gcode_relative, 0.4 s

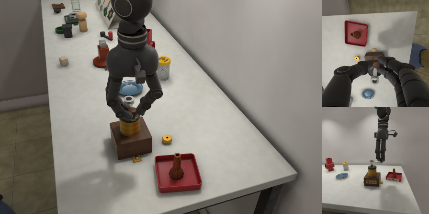R 662 -547 183, 0 7 -100, -94 33 2, 9, tips 0 -17 176, 15 15 177, -15 15 178. Base. Camera 408 -1071 618, 43 68 -59, 85 -53 2

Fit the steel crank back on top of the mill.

G91 G1 X-0.5 Y-0.8 Z-1.7 A0.5 B-0.2 C0.0 S0.0
